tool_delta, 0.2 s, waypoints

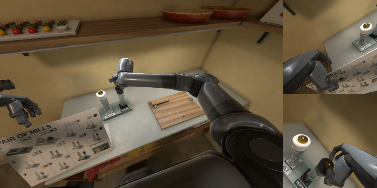R -151 443 484, 1 100 0, -60 1 80, 13, tips 17 25 107, 26 66 109, 6 44 65, -13 42 58. L -448 347 191, 18 94 -30, 50 -35 -79, 59, tips 17 -9 124, 27 -85 125, 6 -85 125, -16 -85 121. Base. Head -16 47. Camera 684, 0 73 68, 100 0 0

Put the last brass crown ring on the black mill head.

R501500500500500500487t500502499i500495498m500500500r500499501 L500500500500500500501t500500500i500500500m500500500r500500500 B500500500
